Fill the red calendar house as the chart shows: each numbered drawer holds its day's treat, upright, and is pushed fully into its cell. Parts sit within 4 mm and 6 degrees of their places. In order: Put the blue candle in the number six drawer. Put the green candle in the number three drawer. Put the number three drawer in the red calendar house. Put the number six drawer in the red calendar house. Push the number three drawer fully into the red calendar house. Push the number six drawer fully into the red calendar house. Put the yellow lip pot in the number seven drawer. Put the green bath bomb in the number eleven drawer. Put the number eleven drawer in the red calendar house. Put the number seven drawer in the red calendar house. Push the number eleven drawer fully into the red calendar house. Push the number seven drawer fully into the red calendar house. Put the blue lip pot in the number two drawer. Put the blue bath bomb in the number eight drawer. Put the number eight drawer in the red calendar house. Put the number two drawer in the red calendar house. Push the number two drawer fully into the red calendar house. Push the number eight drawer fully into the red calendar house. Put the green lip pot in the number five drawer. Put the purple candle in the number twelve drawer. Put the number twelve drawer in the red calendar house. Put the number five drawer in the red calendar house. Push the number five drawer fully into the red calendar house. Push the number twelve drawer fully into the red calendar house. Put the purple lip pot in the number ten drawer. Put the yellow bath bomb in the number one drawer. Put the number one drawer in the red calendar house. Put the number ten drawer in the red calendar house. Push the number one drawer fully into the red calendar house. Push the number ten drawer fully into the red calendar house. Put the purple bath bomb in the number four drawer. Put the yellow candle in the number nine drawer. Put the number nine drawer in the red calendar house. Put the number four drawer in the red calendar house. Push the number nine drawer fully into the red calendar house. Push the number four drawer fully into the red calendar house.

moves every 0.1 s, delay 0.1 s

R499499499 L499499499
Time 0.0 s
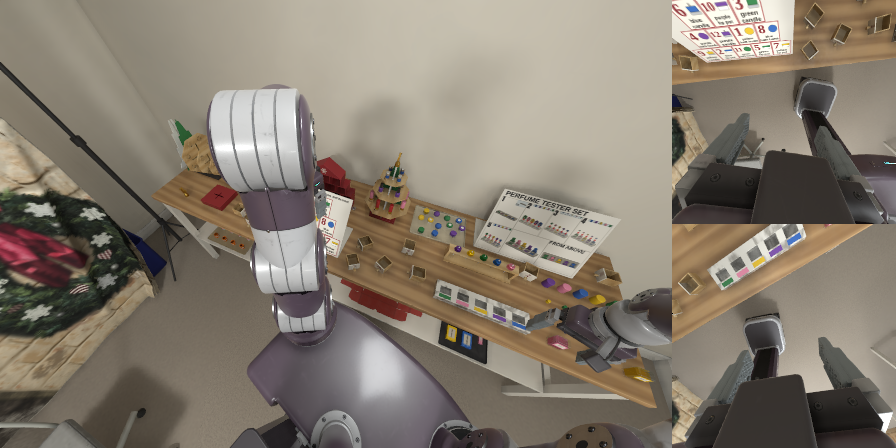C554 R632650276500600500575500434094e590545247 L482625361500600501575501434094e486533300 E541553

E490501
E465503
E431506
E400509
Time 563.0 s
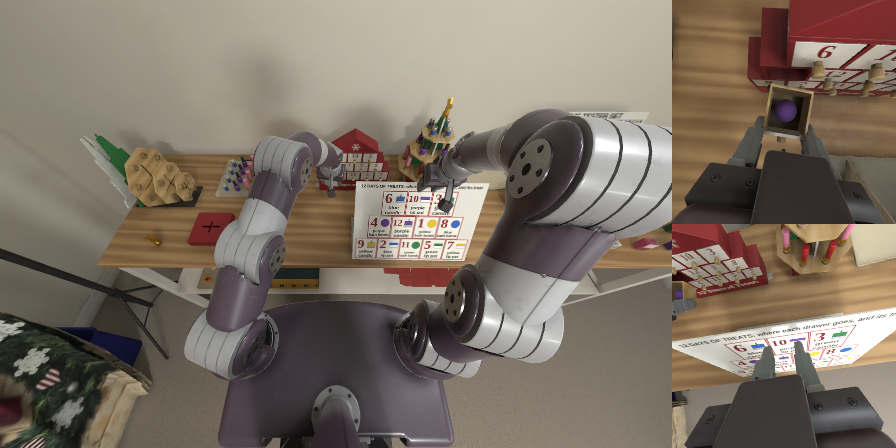C557 R571628367499590543600501500030e556536286 L498664409499590544599507487052e479572329 E500557

L500500499503500507500
L500499499502500504500
L499499499
L499499499499500497500
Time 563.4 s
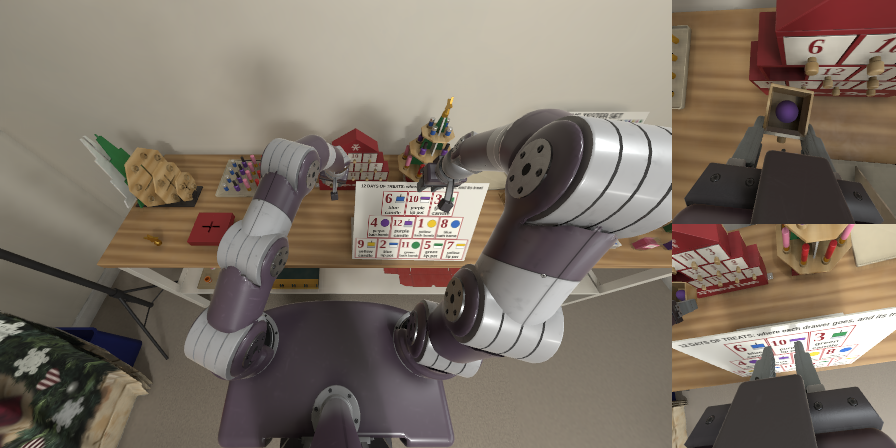C557 R570628367499590543600501500030e555536286 L498664409492587548598516487052e482573329 E500557

L498499499497500494500
L498498499496500493500
L498498499496500493500
L499498500496500493500
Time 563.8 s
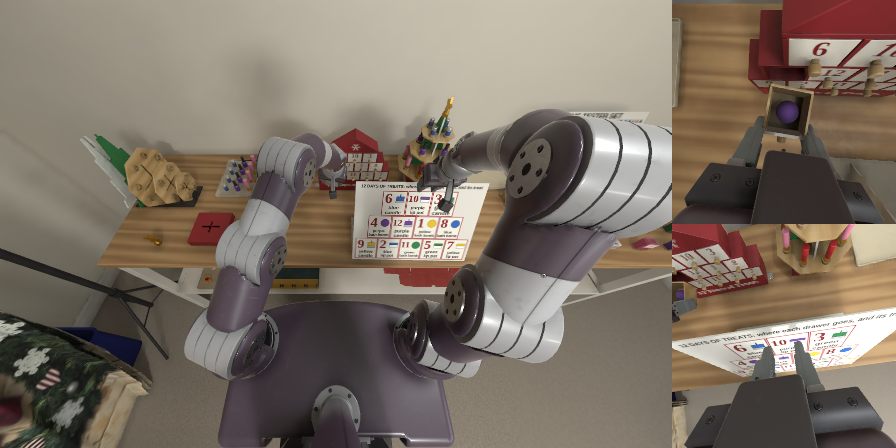C557 R570628367499590543600501500030e556536286 L498664409497589545599510487052e480572329 E500557

L498498500497500493500
L499498500498500496500
hold
hold
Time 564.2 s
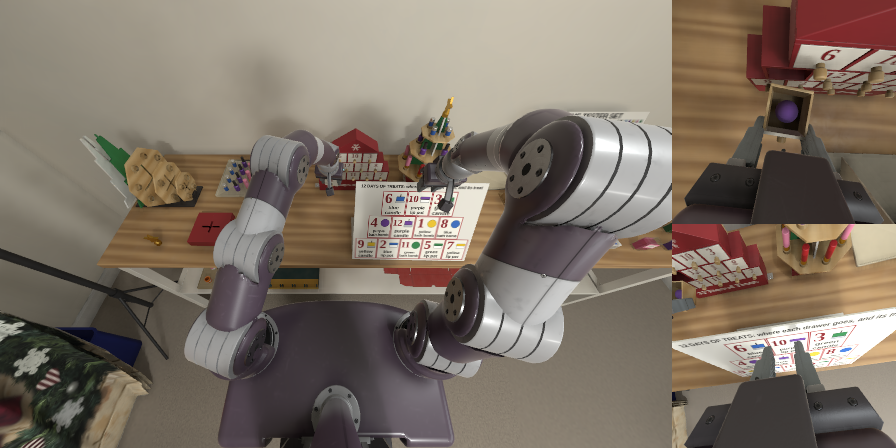C557 R571628367499590543600501500030e556536286 L498664409505591541599501486052e477572330 E500557

hold
hold
L498499498500500499500
L497498498
L498498498
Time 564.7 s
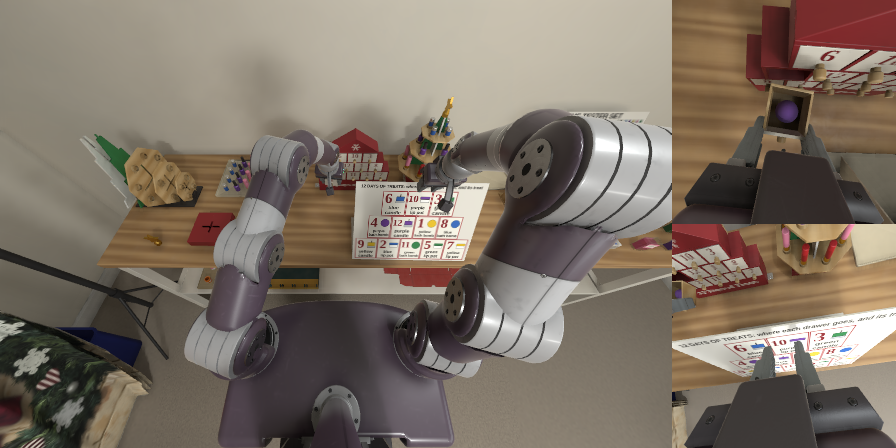C557 R570628367499590543600501500030e556536286 L497664409505591541599501487052e477572330 E500557

hold
hold
hold
hold
L499498501497500500500
